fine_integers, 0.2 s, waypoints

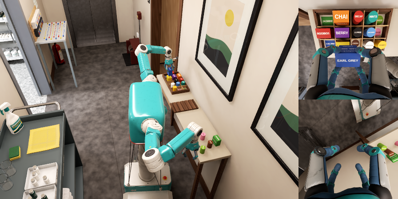R 263 -411 1129, 0 0 -100, 91 41 0, 59, tips 0 -36 123, 36 0 123, 0 36 123, -36 0 123. L 265 687 1038, 16 2 -99, 82 -56 12, 52, tips 0 33 123, 33 0 123, 0 -33 123, -33 0 123. Base. Camera -21 -1240 2276, 3 76 -65, 100 -4 -1
26308,-41053,112946,17040,26320,-26,5947,0,-3644,12287,3638,0,12299,0,3642,12298,-3639,0,12299,26481,68694,103848,27150,14455,2322,5245,0,3263,12257,3285,0,12271,0,-3322,12278,-3334,0,12256,0,0,0

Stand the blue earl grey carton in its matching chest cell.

26320,-41043,112952,17046,26327,-49,5988,0,-3584,12238,3673,0,12304,0,3674,12304,-3673,0,12304,25539,74648,102726,27170,14536,2360,3769,0,2437,12022,2061,0,11937,0,-2071,11929,-2117,0,11932,13,1,1
